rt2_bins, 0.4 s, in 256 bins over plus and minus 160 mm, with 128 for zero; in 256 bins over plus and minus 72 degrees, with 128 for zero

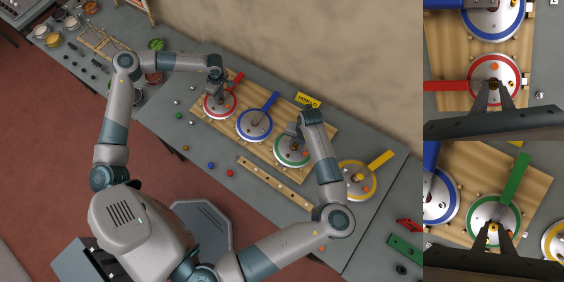R 704 -159 913, 0 0 -100, 34 -94 0, 26. L 667 270 913, -1 0 -100, -98 -21 1, 26. Base. Camera 254 -238 1961, 19 34 -92, 68 -72 -12

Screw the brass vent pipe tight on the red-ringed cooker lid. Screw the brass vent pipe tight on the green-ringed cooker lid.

0 128 127 128 128 128 42 255 128 128 128 128 128 42 255 128 128 128
